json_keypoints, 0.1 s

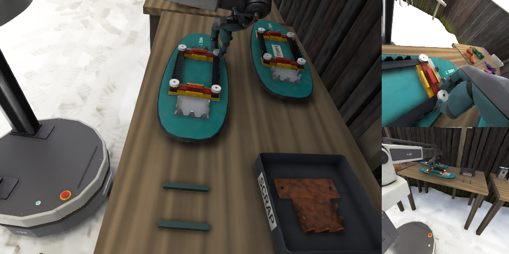R 765 117 919, 0 0 -100, -51 86 0, 20, tips 15 27 122, 24 62 123, 6 63 123, -8 31 77, -18 32 68. Base. Camera 705 -640 1338, 1 68 -73, 99 10 10
{"arm": {"points": [765.5, 117.3, 1039.3, 775.2, 99.6, 919.3, 754.6, 134.2, 919.3], "thumb": [15.3, 27.1, 121.6], "index": [23.8, 61.9, 122.7], "middle": [6.1, 63.0, 123.1], "ring": [-8.4, 31.1, 76.5], "little": [-17.6, 31.7, 68.2]}, "base": [0.0, 0.0, 0.000]}

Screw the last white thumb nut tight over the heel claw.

{"arm": {"points": [765.6, 116.8, 1039.1, 770.3, 104.5, 919.2, 760.8, 128.0, 919.1], "thumb": [15.8, 36.5, 119.6], "index": [22.8, 57.1, 121.8], "middle": [6.1, 57.4, 120.9], "ring": [-8.4, 30.1, 72.7], "little": [-15.7, 31.2, 64.3]}, "base": [0.2, 0.0, 0.000]}
